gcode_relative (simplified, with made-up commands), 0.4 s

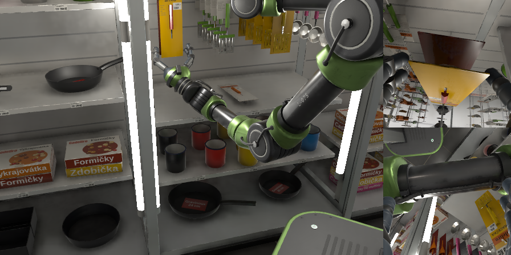R 264 -215 1059, 0 0 -100, 100 0 0, 126, tips 0 -75 146, 12 74 147, -12 74 147. L 719 -167 786, 55 -62 56, 74 68 3, 93, tips 0 55 145, 12 -53 147, -12 -57 147. Camera 49 881 1108, 44 -78 -45, -87 -49 -1

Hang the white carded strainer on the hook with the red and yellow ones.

T2 G91 G1 X-21.2 Y16.5 Z-0.8 A0.5 B0.7 C1.0 S94.1
T2 M100 (thumb) 0.0 -0.6 1.2
T2 M100 (middle) 0.0 1.1 0.4
